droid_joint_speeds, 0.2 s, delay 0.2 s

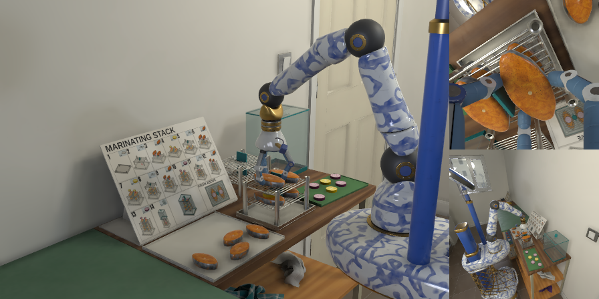R joints -31 14 -25 116 7 51 -28, 441 58 133, 0 -1 -100, 87 50 0, 60, tips 0 -37 146, 36 20 147, -31 18 146. Torso joints 501. Base. Camera -463 1278 704, 63 -71 -30, -75 -66 -1

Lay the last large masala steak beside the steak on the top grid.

[0.01, 0.03, 0.01, 0.04, 0.02, -0.07, -0.02, 0.68, 0.000, 0.000, 0.000, 0.000, 0.000, 0.000, 0.000, 0.000, 0.000, 0.000, 0.000, 0.000, 0.00]
